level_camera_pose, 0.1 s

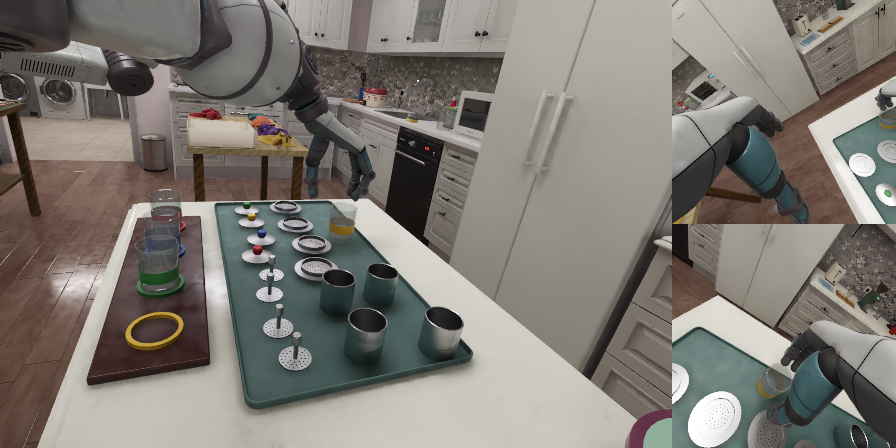R 22 234 737, -1 100 0, 94 1 34, 69, tips 21 13 154, 30 102 155, 6 103 155. L -183 -30 993, 0 100 0, -92 0 -38, 119, tips 22 14 152, 30 -130 154, 6 -130 154. Camera 353, 4 39 92, 99 -11 0
R505559434499600500594501534069t500500500i500500500m500500500 L454492498500600500408500462119t500500500i500500500m500500500

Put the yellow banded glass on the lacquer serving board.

R511561437500600501594500534069
